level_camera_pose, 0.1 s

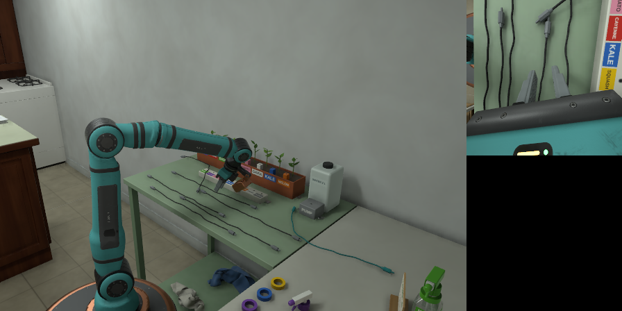R -55 752 1487, -41 89 21, 47 1 88, 27. Base. Camera 816, 0 37 93, 100 -1 0
R486688622459589521547501588027 B500500500

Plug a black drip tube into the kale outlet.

R474687632461587530561500579027
